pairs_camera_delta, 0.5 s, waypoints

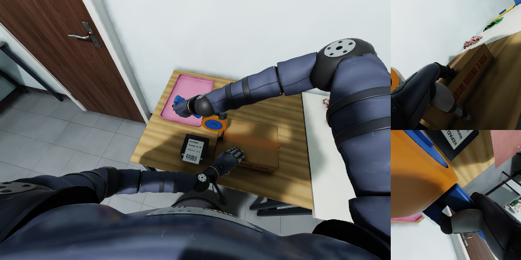R -46 -133 686, -17 -67 72, -56 67 49, 0, tips 71 35 79, 20 34 73, 6 49 73, -10 51 68, -12 30 75. L 177 158 719, 42 15 90, -67 72 19, 96, tips 15 12 123, 21 -103 125, 4 -105 125, -13 -107 121, -28 -104 102. Base. Head 7 60. Camera 758, 0 -50 -87

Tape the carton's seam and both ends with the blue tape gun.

R: position x=-22 y=+3 z=+13 rotation rx=+0.0 ry=+1.5 rz=-0.8 thumb thumb_x=+4 thumb_y=+5 thumb_z=-9 index index_x=+0 index_y=+1 index_z=-4 middle middle_x=+0 middle_y=-1 middle_z=+0 ring ring_x=+0 ring_y=+0 ring_z=+0 little little_x=-1 little_y=-1 little_z=-8 | L: position x=-3 y=+5 z=+6 rotation rx=-1.0 ry=-1.2 rz=+0.8 grip=-10 thumb thumb_x=+0 thumb_y=-1 thumb_z=+0 index index_x=+1 index_y=+13 index_z=+3 middle middle_x=+1 middle_y=+8 middle_z=+2 ring ring_x=+0 ring_y=+0 ring_z=+0 little little_x=+0 little_y=+0 little_z=+0
